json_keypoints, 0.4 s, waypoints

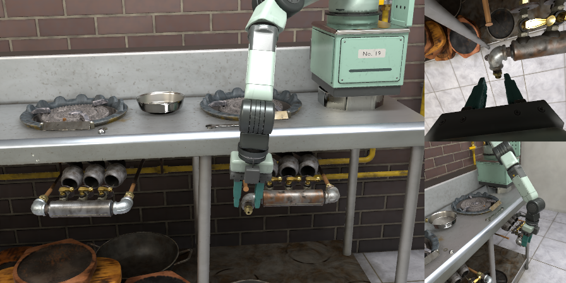R 376 388 739, 7 -16 -98, -99 6 -8, 39. Camera 513 1416 1256, -5 -94 -33, -100 6 -2
{"arm": {"points": [366.6, 407.4, 857.0, 405.0, 386.3, 741.4, 346.2, 389.7, 736.4]}}

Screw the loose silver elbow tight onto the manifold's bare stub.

{"arm": {"points": [361.2, 420.1, 859.9, 380.1, 400.2, 742.6, 360.1, 401.4, 741.0]}}
